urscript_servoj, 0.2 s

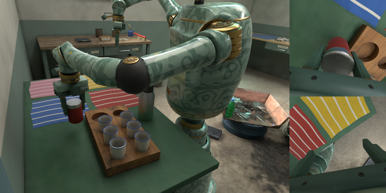R joints -8 122 11 117 -89 81 -173, 405 -388 1062, 5 0 -100, 0 -100 0, 110. L joints 83 27 -80 78 111 -109 30, 560 158 910, 0 0 -100, -81 -58 0, 57. Torso joints 319. Base. Camera 383 805 1297, -13 -88 -45, -99 11 6
servoj([-0.1411, 2.1247, 0.1905, 2.0375, -1.5578, 1.4088, -3.0127]) # right
rq_move(0) # right
servoj([1.4407, 0.4760, -1.4004, 1.3553, 1.9411, -1.8960, 0.5196]) # left
rq_move(123) # left
set_torso([0.319])
set_base([0.000, 0.000, 0.0000])

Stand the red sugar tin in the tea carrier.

servoj([-0.1400, 2.1244, 0.1898, 2.0383, -1.5585, 1.4088, -3.0122]) # right
servoj([1.4553, 0.5176, -1.4379, 1.5481, 1.9748, -1.9095, 0.6816]) # left
rq_move(137) # left
set_base([0.000, 0.000, 0.0001])
